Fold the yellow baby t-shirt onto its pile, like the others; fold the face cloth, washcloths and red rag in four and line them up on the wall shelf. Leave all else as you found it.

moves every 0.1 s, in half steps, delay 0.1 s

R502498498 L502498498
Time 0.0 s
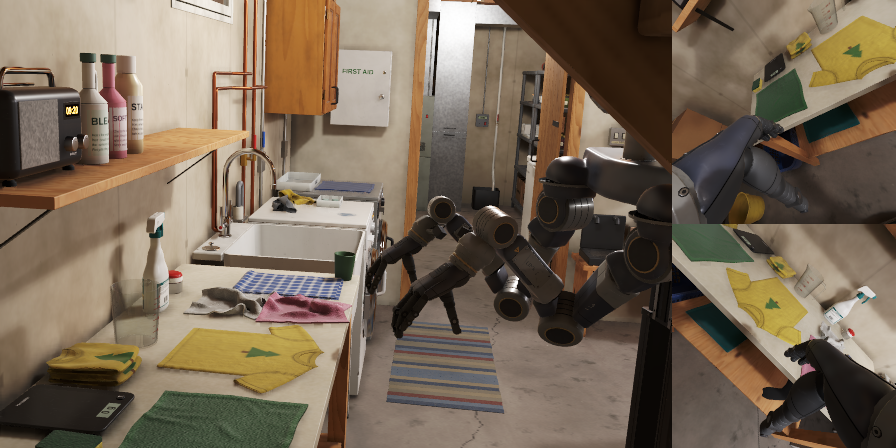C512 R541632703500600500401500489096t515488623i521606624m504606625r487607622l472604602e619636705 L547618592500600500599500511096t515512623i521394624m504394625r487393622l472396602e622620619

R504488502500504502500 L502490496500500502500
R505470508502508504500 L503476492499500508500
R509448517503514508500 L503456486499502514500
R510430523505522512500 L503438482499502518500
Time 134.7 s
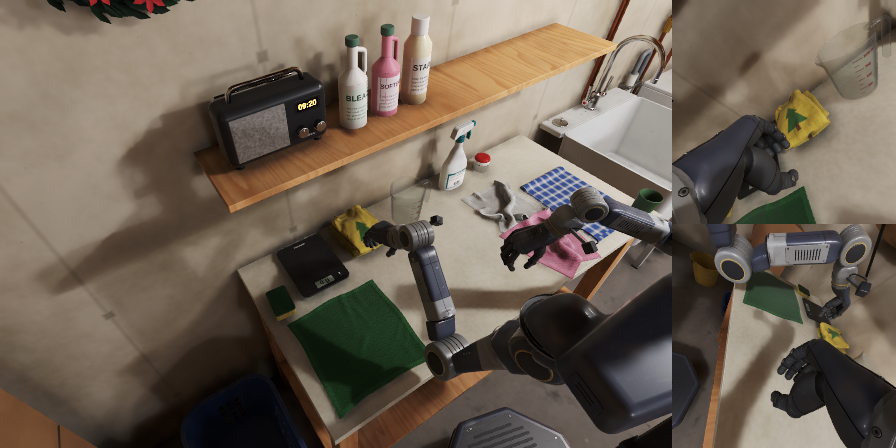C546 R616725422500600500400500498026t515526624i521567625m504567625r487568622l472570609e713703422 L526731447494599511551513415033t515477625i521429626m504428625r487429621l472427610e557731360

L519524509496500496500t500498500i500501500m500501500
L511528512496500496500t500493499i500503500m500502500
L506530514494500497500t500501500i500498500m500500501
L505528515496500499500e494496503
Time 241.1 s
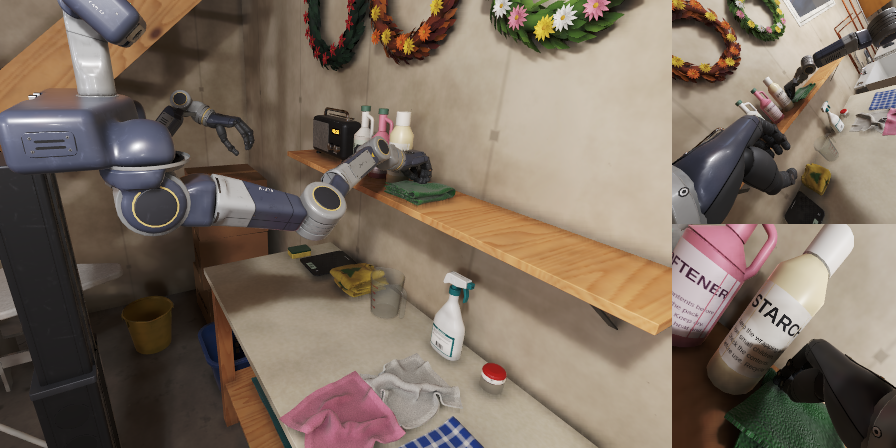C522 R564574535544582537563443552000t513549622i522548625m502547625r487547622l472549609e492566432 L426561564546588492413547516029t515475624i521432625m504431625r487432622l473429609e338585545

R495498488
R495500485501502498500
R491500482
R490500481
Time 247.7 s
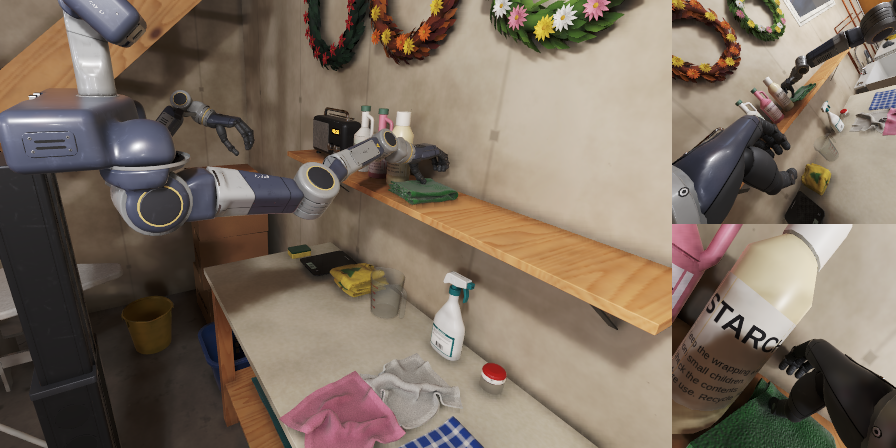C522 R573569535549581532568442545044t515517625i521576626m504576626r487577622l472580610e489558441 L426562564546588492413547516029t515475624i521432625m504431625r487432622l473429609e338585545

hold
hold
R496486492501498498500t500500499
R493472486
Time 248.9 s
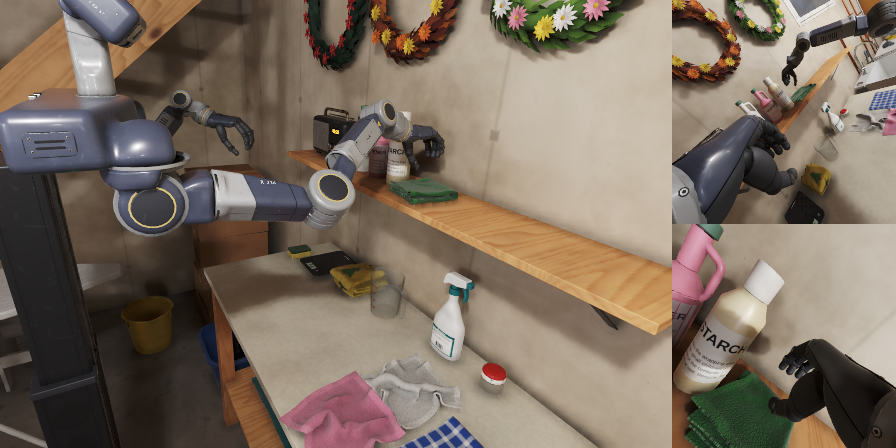C522 R562555520538588529569452554044t515517625i521576626m504576626r487577622l472580610e496558427 L426562564546588492413547516029t515475624i521432625m504431625r487432622l473429609e338585545

R473482443487492515500
R474484444488492514500
R479486453490494512500
R484490466492496509500
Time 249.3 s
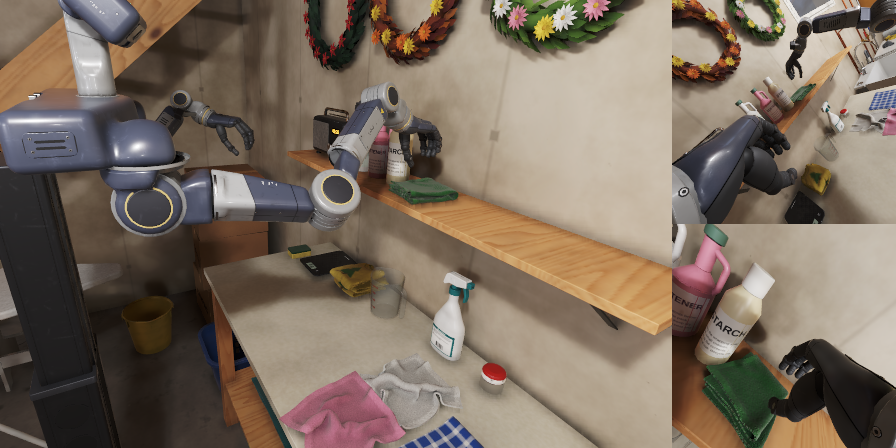C522 R557552510528593523570464561044t515517625i521576626m504576626r487577622l472580610e499556421 L426562564546588491413547516029t515475624i521432625m504431625r487432622l473429609e338585545

R491494482
hold
hold
hold
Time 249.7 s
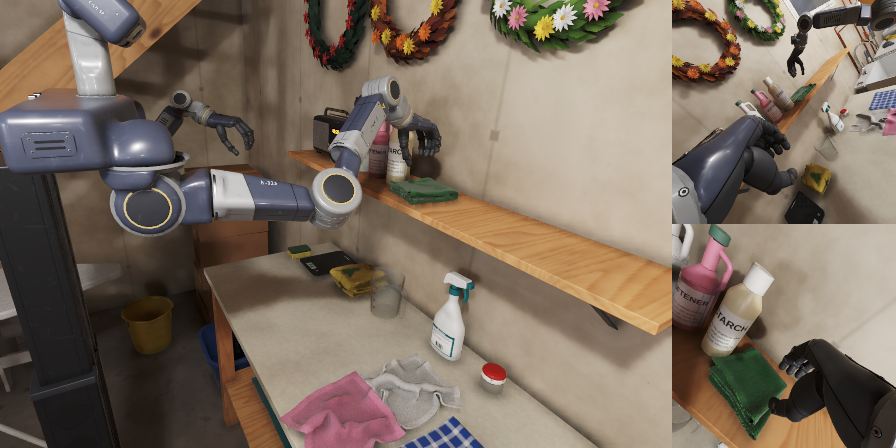C522 R555551506524595521571469563044t515517625i521576626m504576626r487577622l472580610e499555419 L426562564546588492413547516029t515475624i521432625m504431625r487432622l473429609e338585545

R500498494
R501498490 B500500501
R503498484500502500500e503494490 B500500504
R505500478500504500500 B500500507
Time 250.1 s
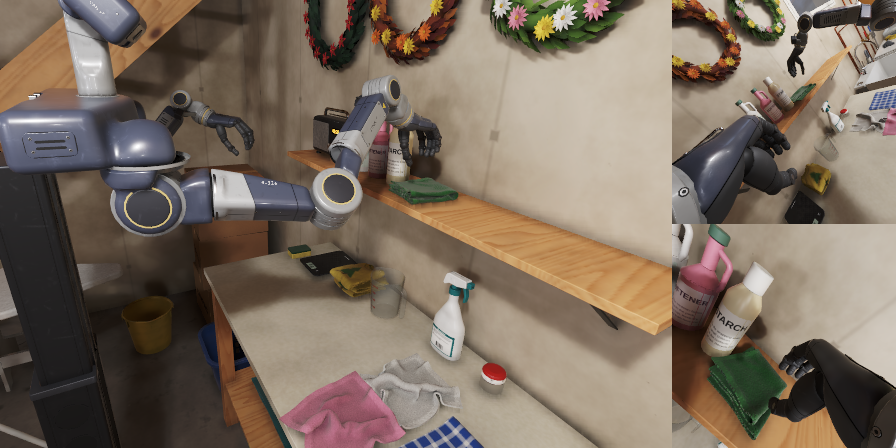C522 R555551506524595521571469563044t515517625i521576626m504576626r487577622l472580610e499555419 L425562564546588492413547516029t515475624i521432625m504431625r487432622l473429609e338585545

R506498474502504501500 B500500509
R510500469502504501500 B500500511
R513500463500506500500 B500500514
R515500458500506500500 B500500516
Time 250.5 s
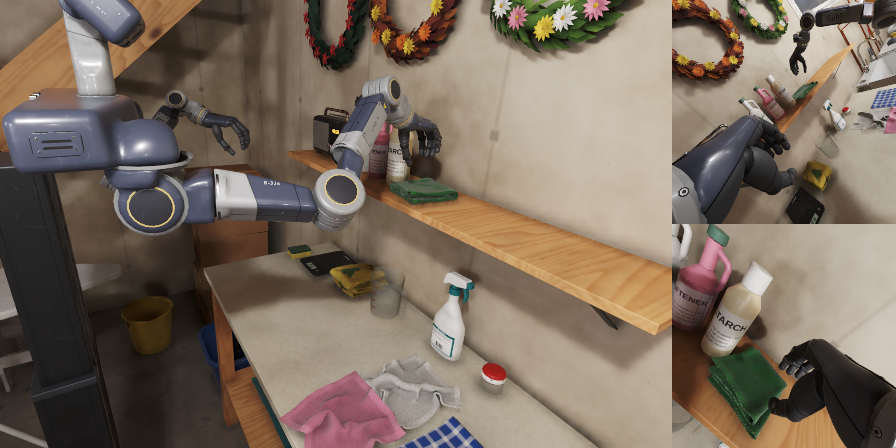C522 R555551506523595521571469563044t515517625i521576626m504576626r487577622l472580610e501555418 L421562565546588493413547513029t515475624i521432625m504431625r487432622l473429609e335585543

R516498453500506500500 B500500518
R518498447500508500500 B500500520
R520498446500510500500 B500500521
R521498444500510500500 B500500522
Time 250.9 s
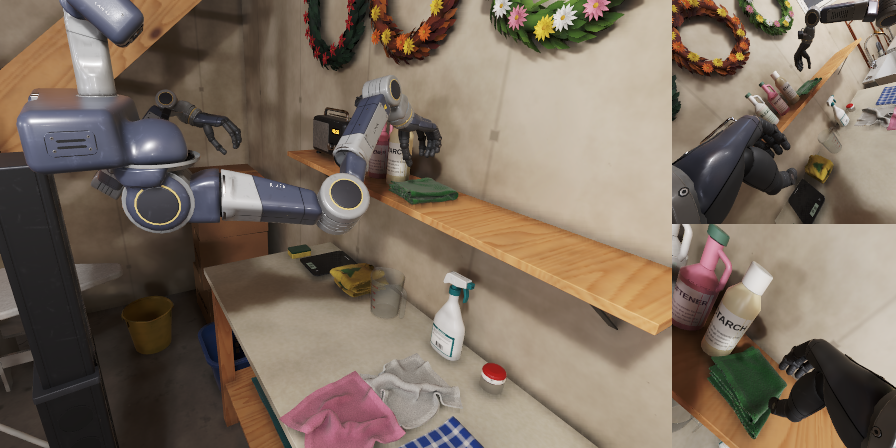C522 R555551506523595521571469563044t515517625i521576626m504576626r487577622l472580610e503557419 L414562567547588496412547508029t515475624i521432625m504431625r487432622l473429609e329585540

R521500442500508500500 B500500522
R521500442500508500500e507504464 B500500523
R522500440500510500500 B500500523
R522498440500510500500 B500500523
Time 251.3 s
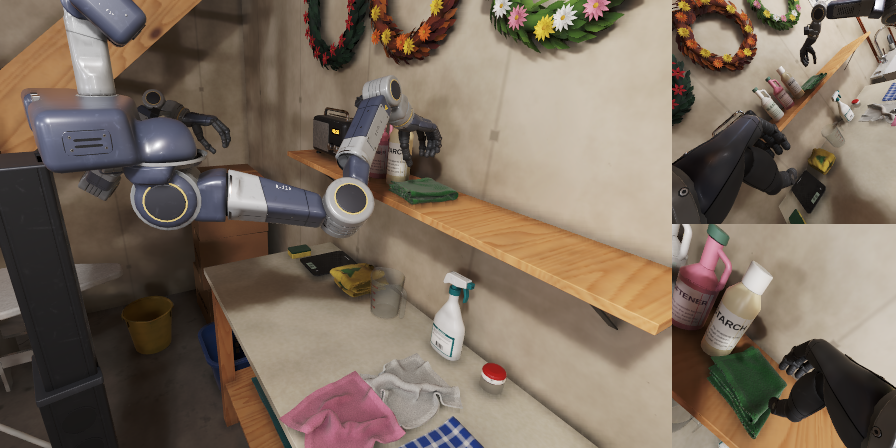C522 R555551506524595521571469563044t515517625i521576626m504576626r487577622l472580610e505559419 L405561569547588499412547502029t515475624i521432625m504431625r487432622l473429609e322585537

R521498442500510500500 B500500522
R520498446500508500500 B500500522
R518500447500508500500 B500500521
R517500452500508500500 B500500519
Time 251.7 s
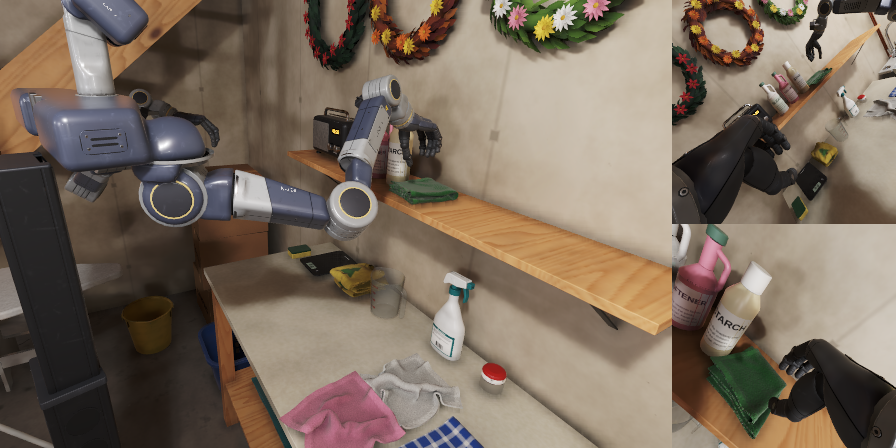C522 R555551506524595521571468563044t515517625i521576626m504576626r487577622l472580610e507561421 L395562570547588502412547496029t515475624i521432625m504431625r487432622l473429609e315585532

R516498456500506500500 B500500517
R515498460500506500500 B500500516
R511500465499506502500 B500500514
R509500471499504502500e503498481 B500500511
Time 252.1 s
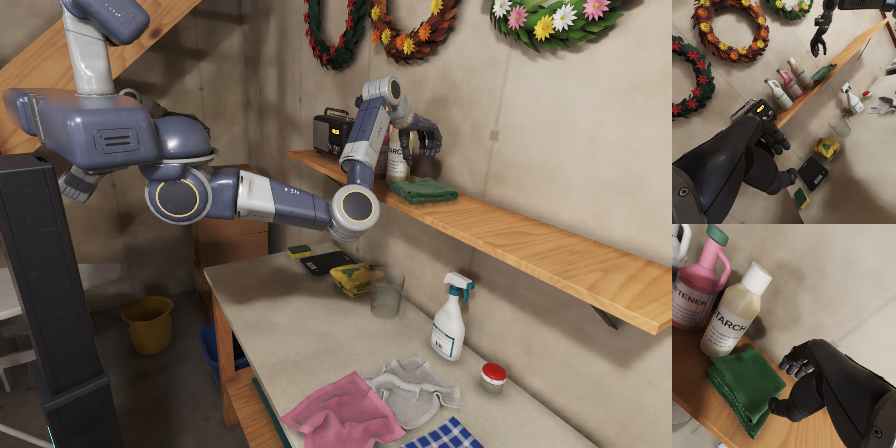C522 R555551506524595521571468563044t515517625i521576626m504576626r487577622l472580610e508563422 L388561570547588504412547491029t515475624i521432625m504431625r487432622l473429609e310585528

R507500477500504500500 B500500508
R506498484 B500500506
R503498490
hold
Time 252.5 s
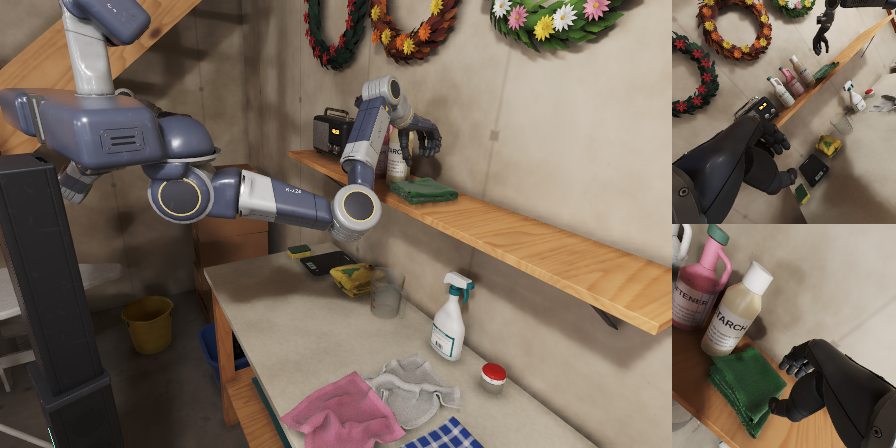C522 R555551506523595521571469563044t515517625i521576626m504576626r487577622l472580610e509563422 L385561570546588506412547489029t515475624i521432625m504431625r487432622l473429609e307585526

hold
hold
R501506508497504503500t500498500i500502500m500502500r500501500l500501500
R500512521495508506500
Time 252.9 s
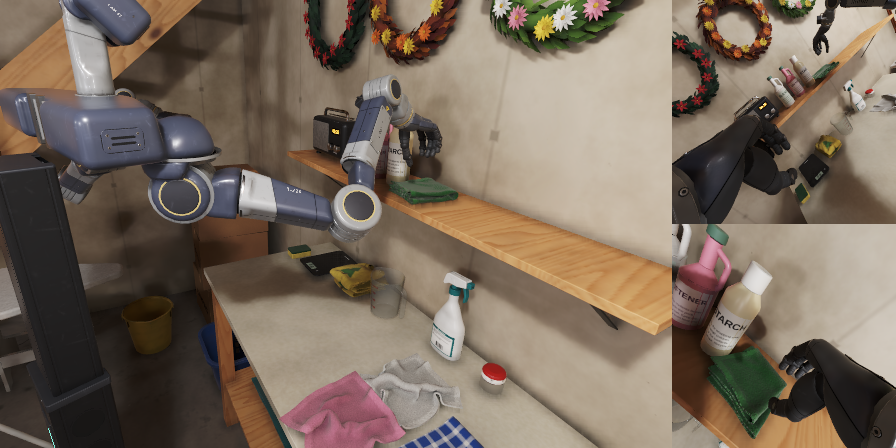C522 R555551506523595520571469563044t515517625i521577626m504576626r487577622l472580610e509563422 L385561570546588506412547489029t515475624i521432625m504431625r487432622l473429609e307585526

R500520540492512509500r500501500
R501526551491516513500
R500530555490518515500
R502530554488518514500
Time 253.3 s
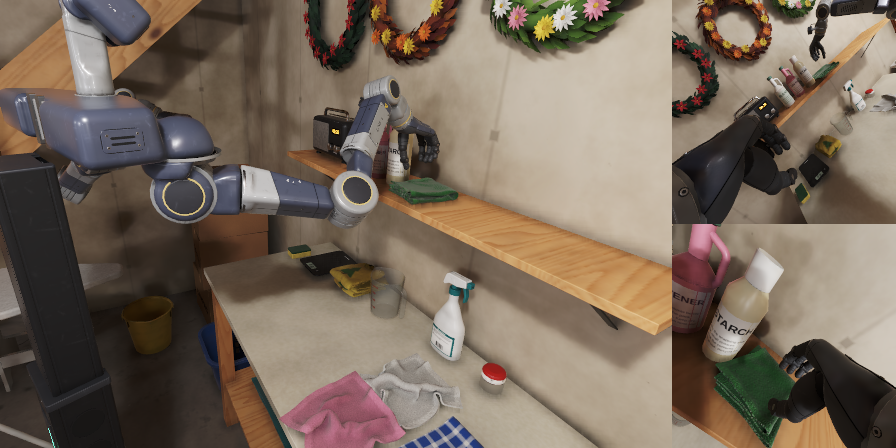C522 R556556515516598512580480557048t515515625i521578626m504578626r487578622l472580610e508559431 L385561570546588506412547489029t515475624i521432625m504431625r487432622l473429609e307585526

R503532549491518513500
R503534542492520512500
R503532531494516510500
R502524520496512507500
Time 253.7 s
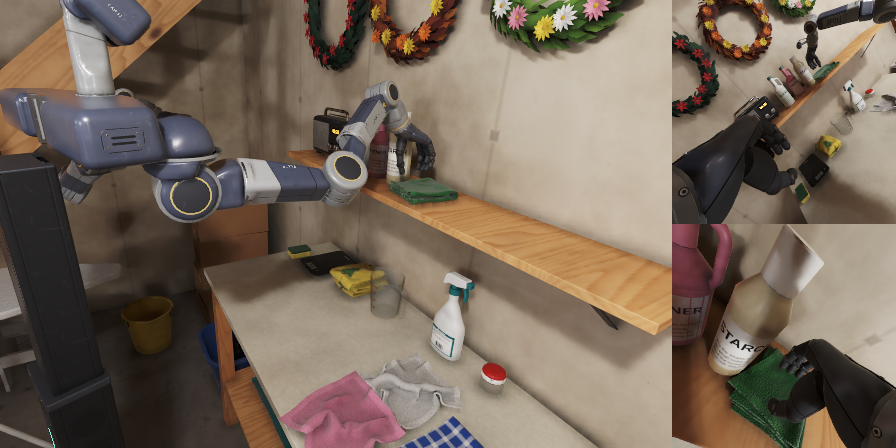C522 R556564526507600503589492546048t515515625i521578626m504578626r487578622l472580610e503552446 L385562571546588506412547489029t515475624i521432625m504431625r487432622l473429609e307585526

R499512507
hold
R500500494
hold
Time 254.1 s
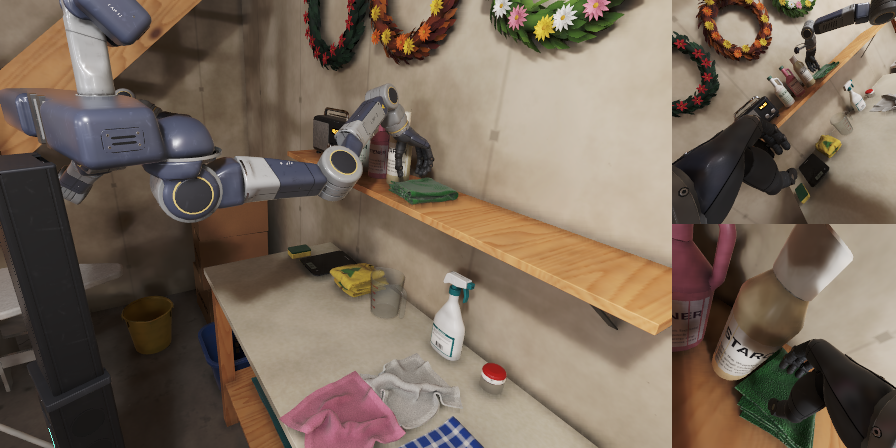C522 R556566528505600502590495543048t515515625i521578626m504578626r487578622l472580610e501551450 L385562571546588506412547489029t515475624i521432625m504431625r487432622l473429609e307585526

hold
R500504497
R500508500
R502512501
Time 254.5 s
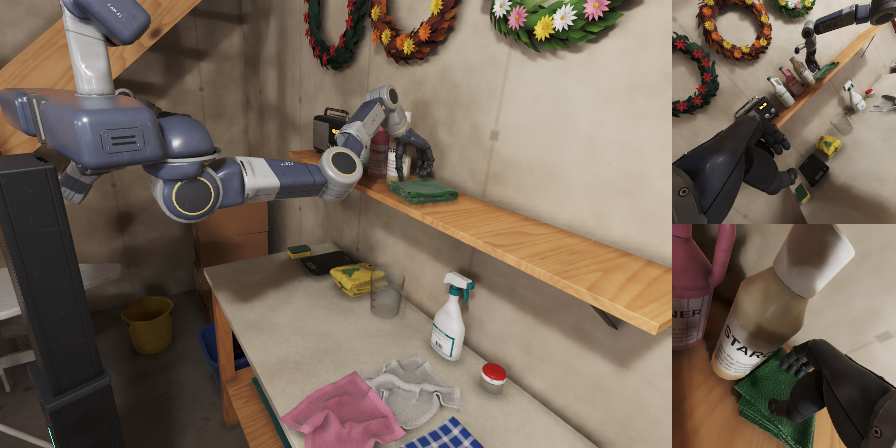C522 R556567528505600502590495543048t515515625i521578626m504578626r487578622l472580610e501551450 L385561570546588506412547489029t515475624i521432625m504431625r487432622l473429609e307585526

R502516501
R500518500500502500500
R500518500
R500518500
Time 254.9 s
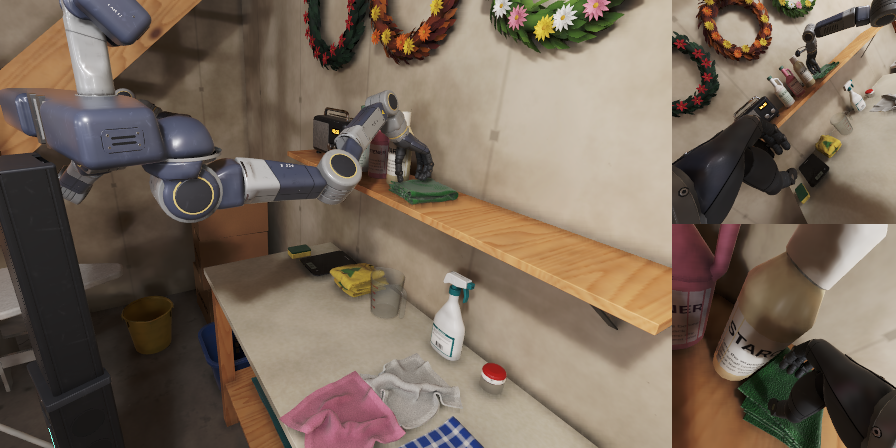C522 R557571529505600502591495542048t515515625i521578626m504578626r487578622l472580610e501553451 L385562571546588506412547489029t515475624i521432625m504431625r487432622l473429609e307585526

R500518497
R501514496
R501510496
hold
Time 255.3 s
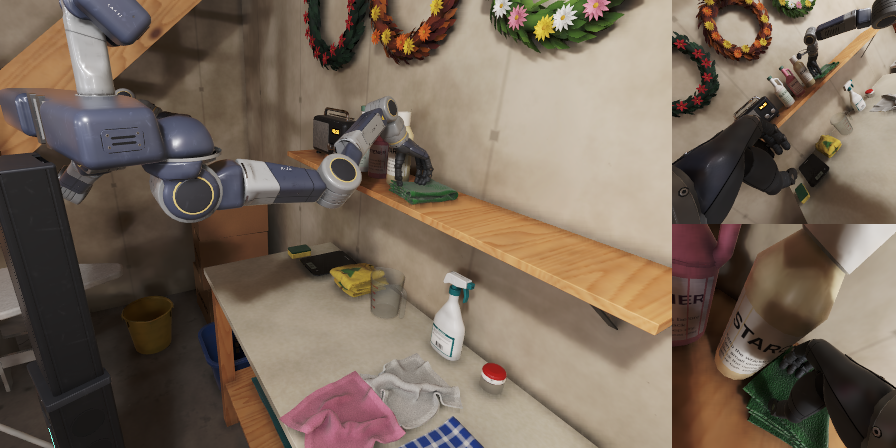C522 R557574529505600502591495542048t515515625i521578626m504578626r487578622l472580610e500555450 L385562571546588506412547489029t515475624i521432625m504431625r487432622l473429609e307585526

hold
hold
R501504496500496500500i500500499
R500504494500494500500
R500504494500492500500i499500499
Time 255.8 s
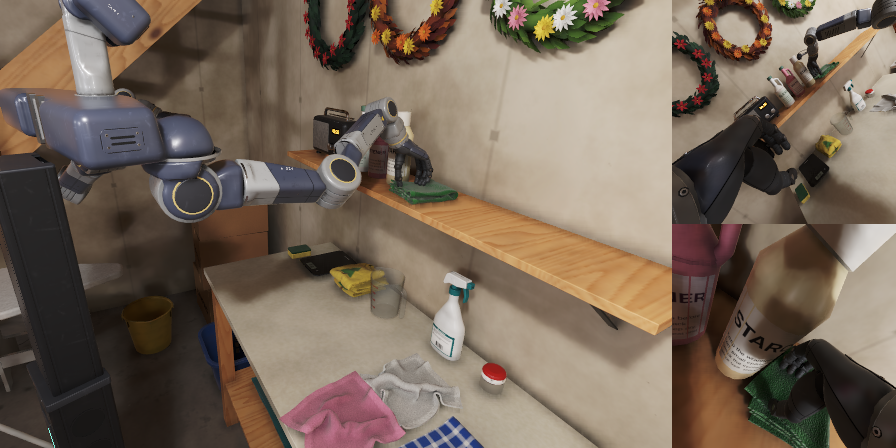C522 R557575529505600502590495543048t515515625i521578626m504578626r487578622l472580610e501555450 L385562571546588506412547489029t515475624i521432625m504431625r487432622l473429609e307585526

R498504493500488500500
R498504493500486500500t500500499m500500499
R499504492500488500500
R501502493500490500500
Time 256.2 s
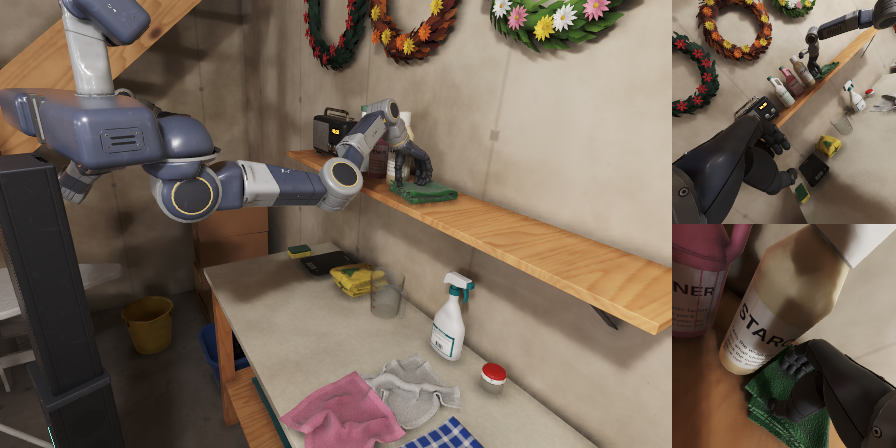C522 R557575529505600502587495550047t516516624i520579625m504578625r487578622l472580610e501557449 L385562571546588506412547489029t515475624i521432625m504431625r487432622l473429609e307585526

R500502494500492500500
Rt499498501i501500501
Rt498498501m500501501
Ri501499501
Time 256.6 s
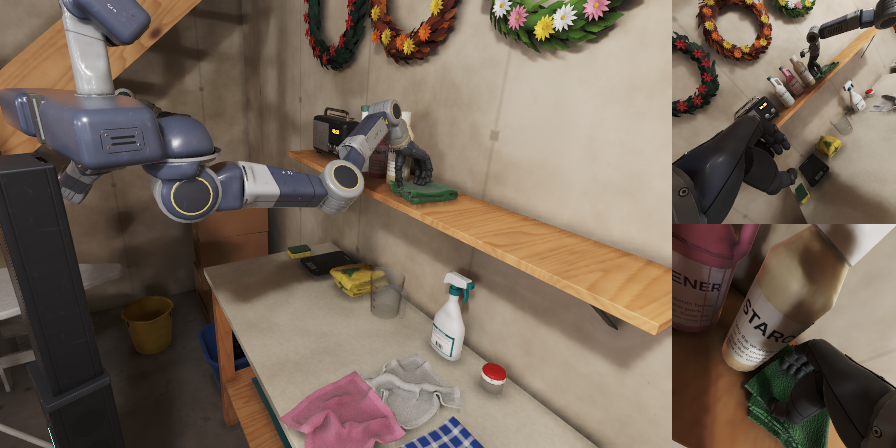C522 R557575529505600503584495554047t516516624i521579625m504578625r487578622l472580610e502558447 L385562571546588506412547489029t515475624i521432625m504431625r487432622l473429609e307585526

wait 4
Rt498498500i500500499
Rt499502500i500497499m500499500r500494500l500494500
Rt500506499i500495499
Rt500511499i499493500m500497500
Rt501511498r500498500l500498500
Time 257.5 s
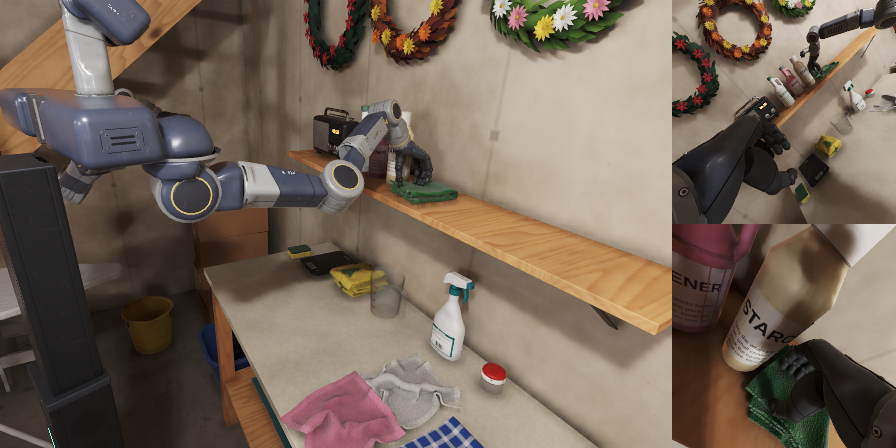C522 R557575529505600503584495554045t515517624i521576625m504578625r487574622l472576610e502558447 L385562571546588506412547489029t515475624i521432625m504431625r487432622l473429609e307585526

Rt501511498i500494499m500496499r500497500l500498500
Rt500506499i500495499m500496499r500496500l500496500
Rr500496500
Rt500500501i500498500m500498500r500497500l500497500
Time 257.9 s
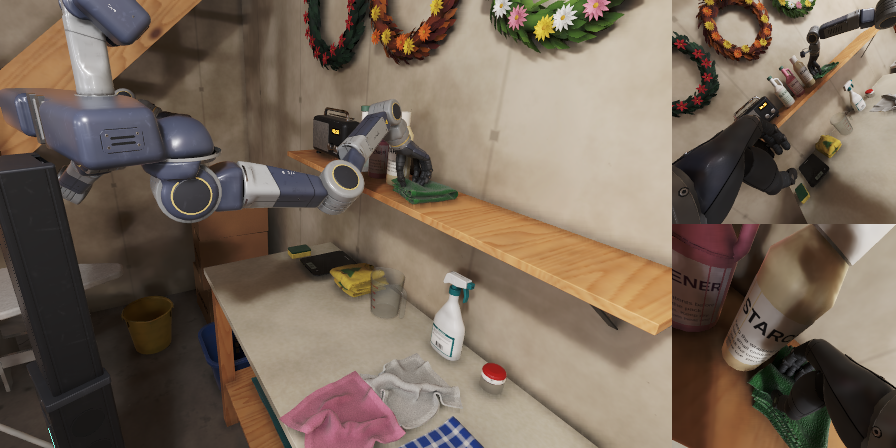C522 R557575529505600503584495554029t516528622i521570625m504574624r487571622l472573610e502558447 L385562571546588506412547489029t515475624i521432625m504431625r487432622l473429609e307585526

Rt500504500i500496500m500498500r500497500l500498500
Rl500498500
Rt500508498i500494499m500496500r500498500l500497500
Rr500497500
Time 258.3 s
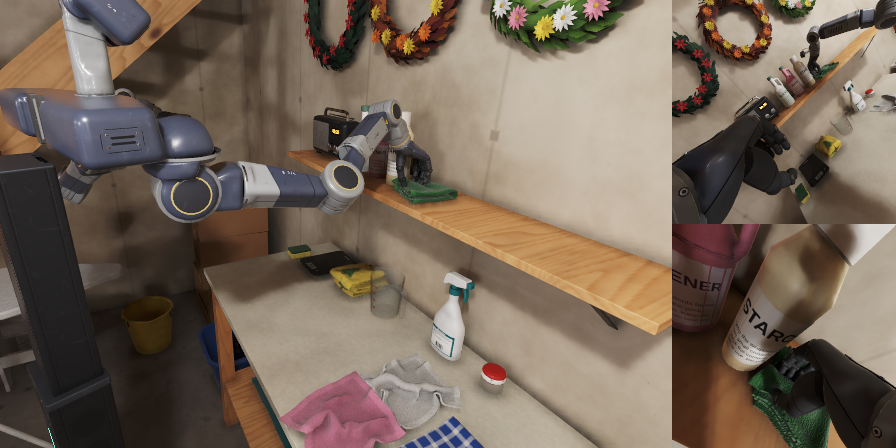C522 R557575529505600503584495554024t516530623i521568625m504571624r487567622l472569610e502558447 L385561571546588506412547489029t515475624i521432625m504431625r487432622l473429609e307585526

Rt500508498i500494499m500496500l500497500
Rr500497500
Ri500495499m500497500
Rt500507499i500494499m500497500r500498500l500498500
Rr500498499
Rt501508498i500494499m500496499r500497499l500498500
Rt501508498i500493499m500496499r500497500l500498500
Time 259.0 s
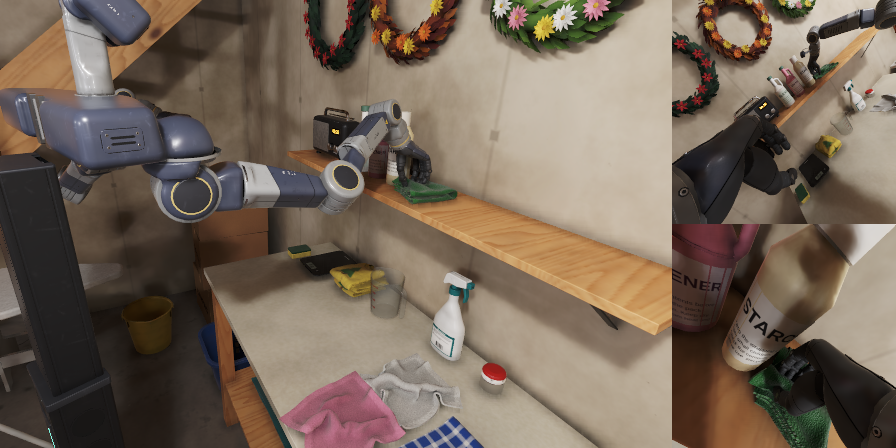C522 R557575529505600503584495554017t516534623i521565625m504567625r487564622l472565610e502558447 L385562571546588506412547489029t515475624i521432625m504431625r487432622l473429609e307585526

Ri500493498m500496499r500497500
Rt500509498i500493498m500496499l500498500
Ri499493498r500497499
hold
Rt500510497i500492498m500496499
Ri500492498l500499500
hold
Rr500498500
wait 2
R500500494
R500496494e501494496
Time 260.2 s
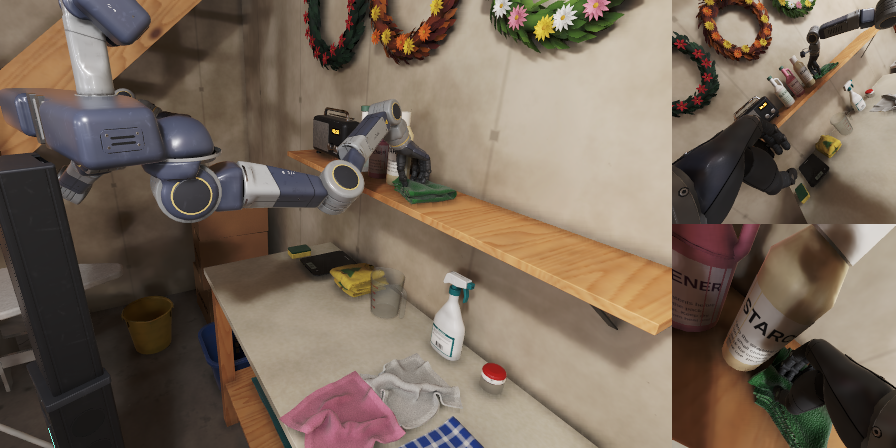C522 R557575529505600503584495555014t516534623i521563625m504564625r487560622l472561610e502558447 L385562571546588506412547489029t515475624i521432625m504431625r487432622l473429609e307585526

R500490494500498500500i500492498e503488497
R500484494
R500482494502498501500r501498500l501499500
R497482495m500496499
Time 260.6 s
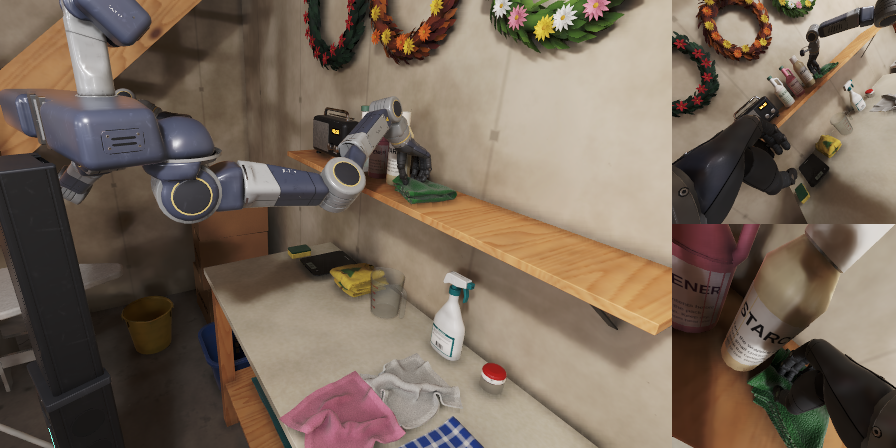C522 R557573528505600502583495555014t516534623i521563625m504564625r487560622l472561610e502556447 L385562571546588506412547489029t515475624i521432625m504431625r487432622l473429609e307585526

R498486493t500511497
R500490494
Ri499492498r500498499
R498496496i499491498l500499500
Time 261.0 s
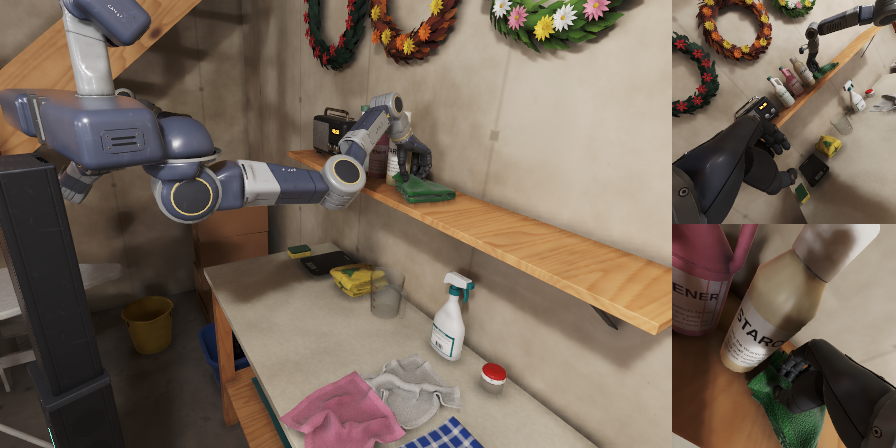C522 R556571528504600503583495556013t516535623i521563625m504563625r488559622l473560610e503555447 L385561571546588506412547489029t515475624i521432625m504431625r487432622l473429609e307585526

hold
Rt500512496m501496499r500498500
Ri500491497
Rl500499500
Rm500496499
R498502496500498500500
R498506493500494500500
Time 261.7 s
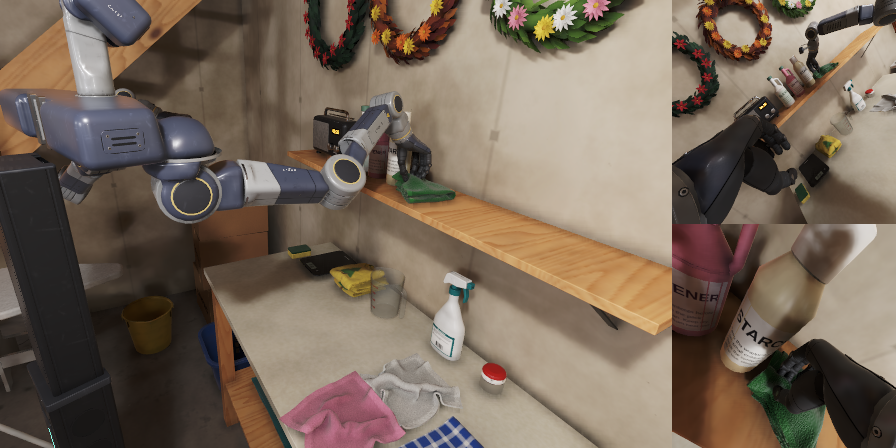C522 R556570528504600503583495556013t516534624i521562626m504562625r488558622l473558610e503555447 L385562571546588506412547489029t515475624i521432625m504431625r487432622l473429609e307585526

R498508490500492500500
R496510489500490500500
R495512488500490500500
R495512488500492500500
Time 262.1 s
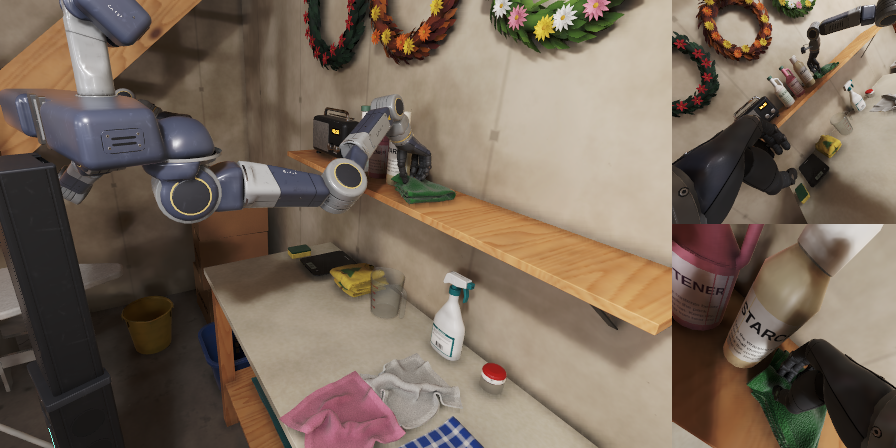C522 R556572527504600503580495560012t516534624i521562626m504562625r488557622l473558610e503557445 L385562571546588506412547489029t515475624i521432625m504431625r487432622l473429609e307585526

R496510489500494500500
R496508492500494500500
hold
R498502496
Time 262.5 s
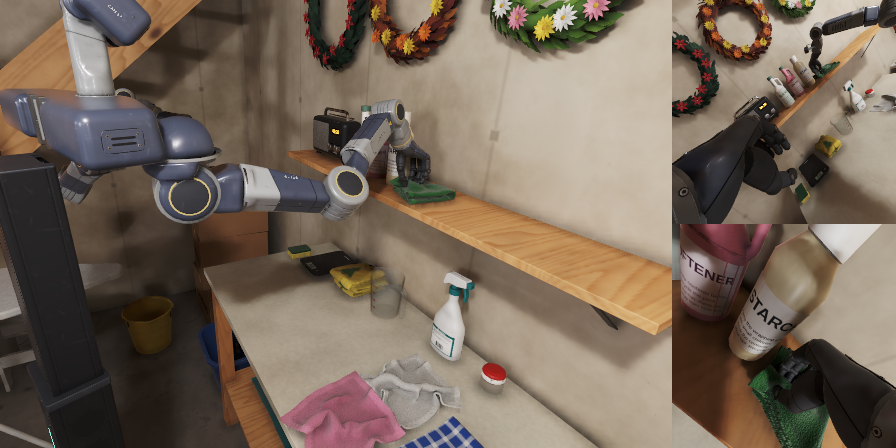C522 R555574526504600503577495564012t517535624i521562626m504561625r488557622l473558610e504560442 L385561570546588506412547489029t515475624i521432625m504431625r487432622l473429609e307585526

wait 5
Rt499507498i500495498m500499499r500502500l499503500
Rt498498500i500500499m500503500r500507500l500506500
Rt498493501i500504500m500505500r500508499l500509500
Rt498493501r500507499
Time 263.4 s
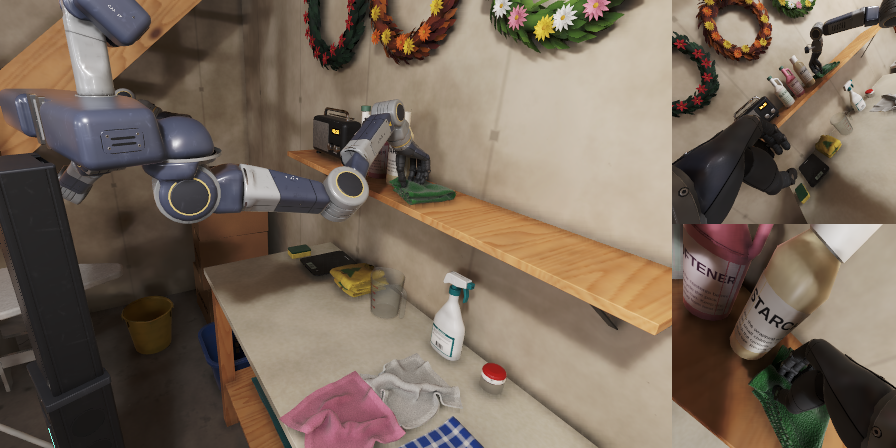C522 R555575525504600503576495565014t517534624i521563625m504563625r488559622l472561610e504560442 L385562571546588506412547489029t515475624i521432625m504431625r487432622l473429609e307585526

Rt498494500i500503500m500503500r500504500l500505500
Rt498492500i500504499m500505500r500505500l500506500
Rt499493500i500504499m500505500
Rt499494501i500504500m500505501r500503500
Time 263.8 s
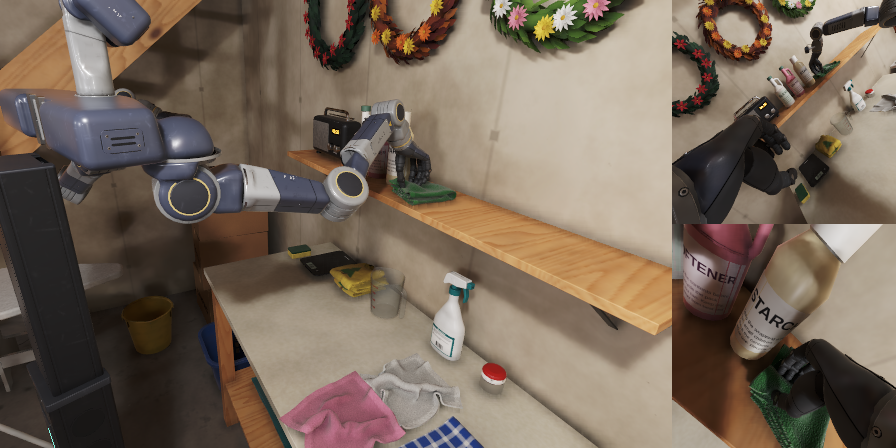C522 R555575525504600503576495565026t515527624i521568625m504567625r488567621l473569610e504560442 L385562571546588506412547489029t515475624i521432625m504431625r487432622l473429609e307585526

hold
Rt500494500i500504500m500505500r500504500l500503500
Ri500504500m500505500r500503500
Rt500492499i500507500m500507500r500505500l500505500
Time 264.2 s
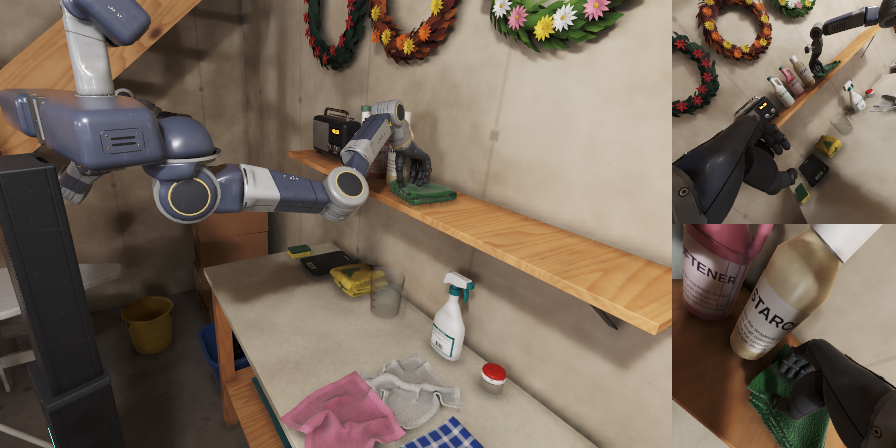C522 R555575525504600503576495565034t514522625i521571625m504571625r488570621l473572610e504560442 L385562571546588506412547489029t515475624i521432625m504431625r487432622l473429609e307585526

Rt500493500i500503501m500506501
Rt500491500i500504500m500508500r500506500l500506500
hold
Rt500493500i500504500m500505500r500504500
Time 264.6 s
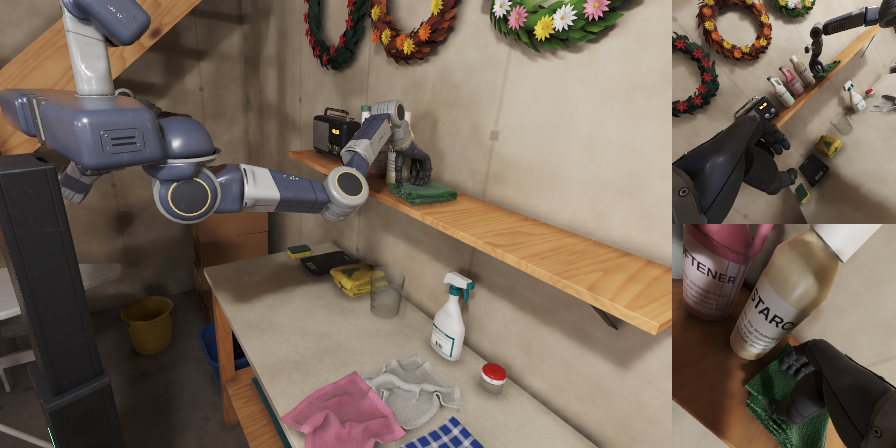C522 R555575525504600503576495565048t515515624i521577625m504579625r488576621l473578610e504560442 L385562571546588506412547489029t515475624i521432625m504431625r487432622l473429609e307585526

hold
Rt501497500
Rt501505500i500498500m500499500r500496500l500496499
Rt501511500i500495500m500497500
Rt501517498i500492499m500496499
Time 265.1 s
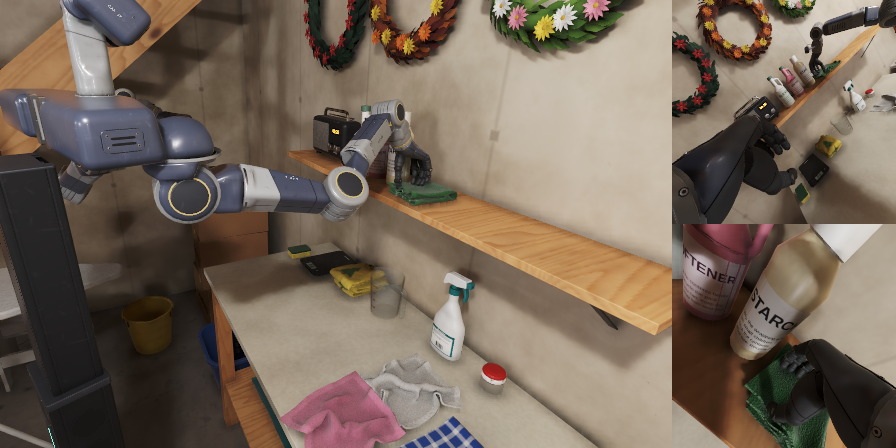C522 R555575525504600503576495565055t515511624i521580625m504583625r488579621l473580610e504560442 L385562571546588506412547489029t515475624i521432625m504431625r487432622l473429609e307585526

Rt501515498i500492499m500496499r500498500l500499500
Rt500507499m500496499r500496500l500497500
Rt500500501m500497500r500495500l500496500
R500494497t499497501i500499500m500498501l500496500
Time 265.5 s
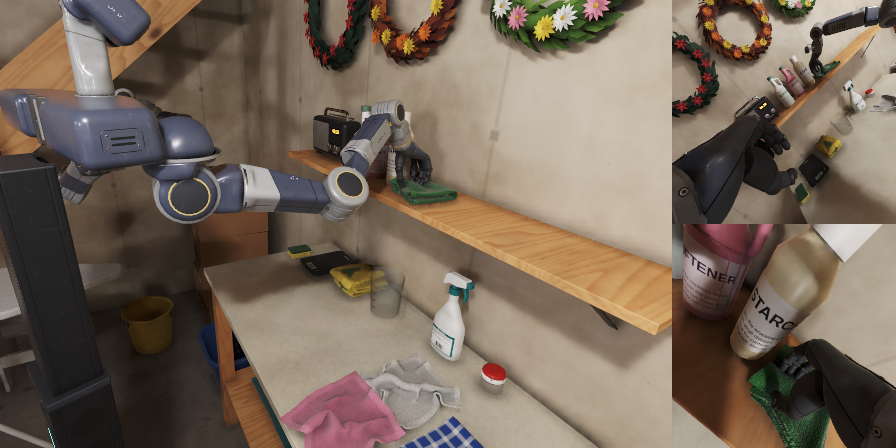C522 R555575525504600503576495565033t516527623i521572625m504578624r488574621l473576609e504560442 L385562571546588506412547489029t515475624i521432625m504431625r487432622l473429609e307585526

R500486497r500497500l500497500
R498480496t500498501m500499501r500498500
R498478496m500499500r500498500l500498500
R498478496503502500500t500499501
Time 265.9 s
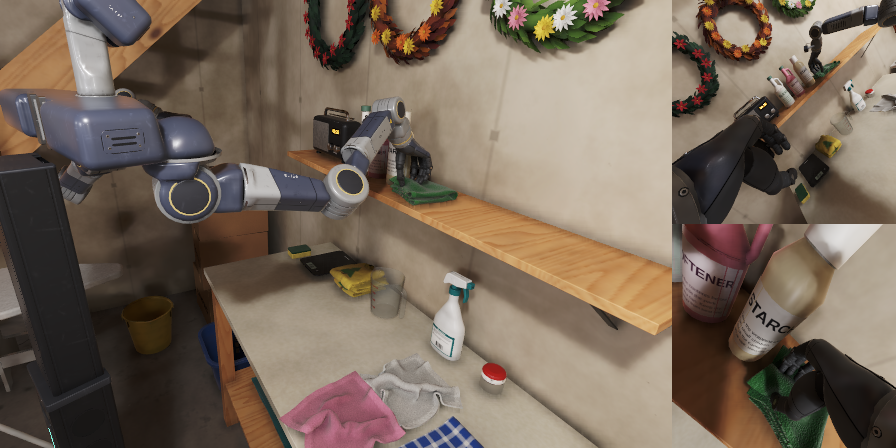C522 R555572526504600503576495565035t515524624i521572625m504576625r488570621l473572609e504558443 L385562571546588506412547489029t515475624i521432625m504431625r487432622l473429609e307585526

R500478497t500493500i500506501m500502500r500509500l500508500
R501484496t500491500i500508501m500504500r500511500
Rl500508500
Rl500505500
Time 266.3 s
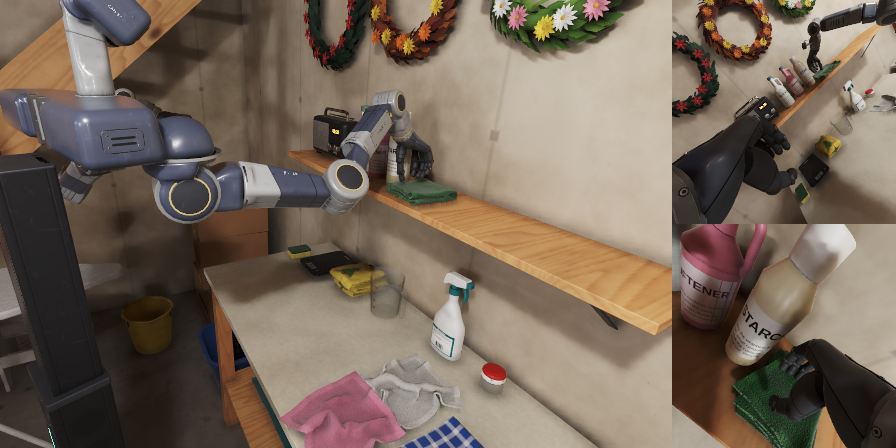C522 R555568525504600504577494564044t515518624i521576626m504578625r488576622l472577609e504556443 L385561570546588506412547489029t515475624i521432625m504431625r487432622l473429609e307585526

Rl500503500
hold
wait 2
R504500493
R508502488500502500500
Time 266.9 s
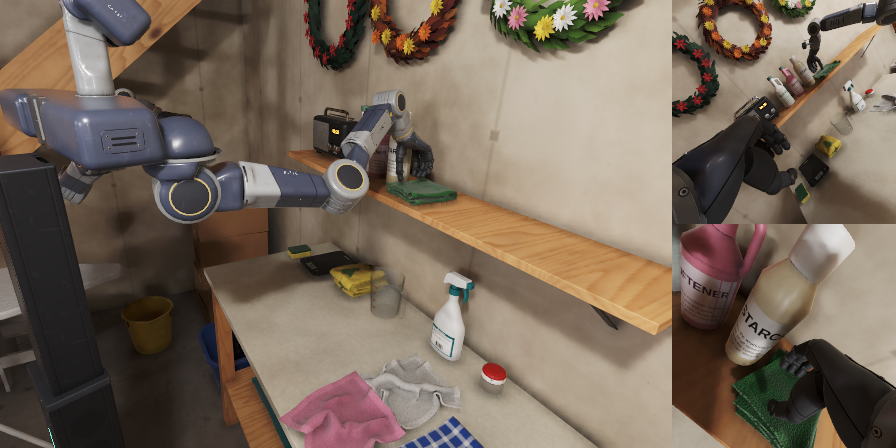C522 R555568525504600504577494564050t515514624i521579626m504580625r488580621l472582609e504556443 L385562571546588506412547489029t515475624i521432625m504431625r487432622l473429609e307585526

R513504485
R516504482500504500500
R517506480
R514510483499502502500
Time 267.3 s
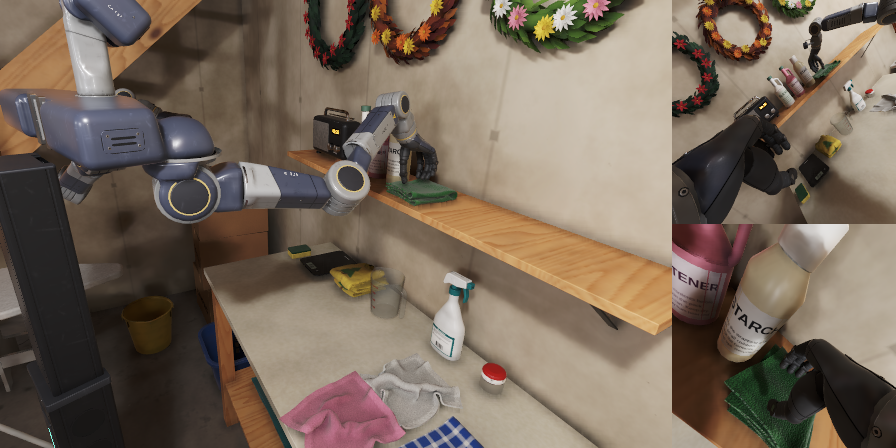C522 R558569523504600504578494562050t515514624i521579626m504580625r488580621l472582609e505557442 L385562571546588506412547489029t515475624i521432625m504431625r487432622l473429609e307585526

R509516487
R502520491
R500518494
R498512496
